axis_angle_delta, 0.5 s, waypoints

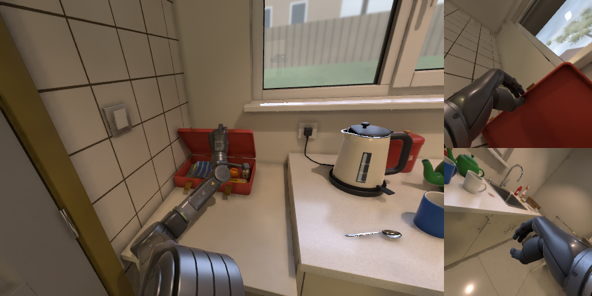R 484 -80 1023, 42 5 -91, 90 10 42, 20, tips 15 29 124, 23 64 125, 6 65 125, -10 40 66, -21 39 60. L 227 847 1101, 30 95 3, 1 3 -100, 3, tips 15 -36 125, 23 -54 125, 7 -54 125, -10 -43 56, -22 -42 51. Base. Head 76 23. Camera 57 93 1367, 19 89 -41, 97 -24 -8

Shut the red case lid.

right position: 0.0 0.0 0.0; rotation: 0.23 0.81 -0.54 0.8; gripper: 2.0; thumb: 0.0 0.0 0.0; index: 0.0 0.0 0.0; middle: 0.0 0.0 0.0; ring: 0.0 0.0 0.0; little: 0.0 0.0 0.0
left position: -0.9 -1.8 -1.5; rotation: 0.96 -0.29 0.00 3.6; gripper: 0.0; thumb: 0.2 -1.7 -0.6; index: -0.1 0.4 -0.2; middle: 0.0 0.1 -0.1; ring: 0.0 0.1 0.0; little: 0.1 0.1 0.1
base: 0.0 0.0 0.0
